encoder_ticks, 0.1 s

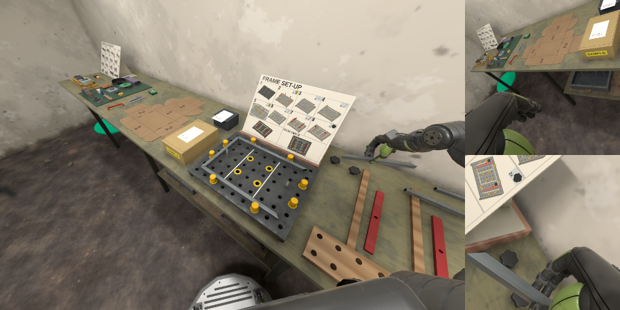R joints 108 97 -110 90 78 -52 15, 414 -615 957, 1 0 -100, 94 -33 1, 10, tips 15 35 125, 24 59 125, 6 60 125, -10 41 56, -22 41 51. L joints 74 107 -34 120 104 -87 20, 301 429 1179, 0 0 -100, -100 0 0, 96, tips 15 12 123, 21 -106 124, 4 -106 125, -13 -107 122, -28 -104 102. Torso joints 417. Base. Head -10 45. Camera 100 -15 1389, 70 -12 -71, -18 -98 0
3278,3157,798,3068,2941,1462,2220,10,15,35,125,24,59,125,6,60,125,-10,41,56,-22,41,51,2887,3269,1662,3416,3231,1062,2273,96,15,12,123,21,-106,124,4,-106,125,-13,-107,122,-28,-104,102,417,0,0,2048,1933,2559

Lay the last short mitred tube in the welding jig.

3298,3185,788,3167,2954,1447,2176,0,16,52,118,23,51,123,5,51,122,-10,43,56,-22,41,51,2888,3270,1660,3417,3230,1065,2272,96,15,12,123,21,-106,124,4,-106,125,-13,-107,122,-28,-104,102,417,0,0,2048,1934,2559
